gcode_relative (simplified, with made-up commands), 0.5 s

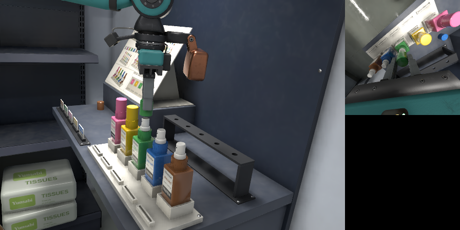R 698 -101 994, 0 0 -100, 0 100 0, 29. Camera 649 -708 1165, 17 94 -31, 98 -15 9

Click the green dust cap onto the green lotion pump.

G91 G1 X-0.3 Y-0.6 Z-9.6 A0.0 B0.0 C0.0 S0.0
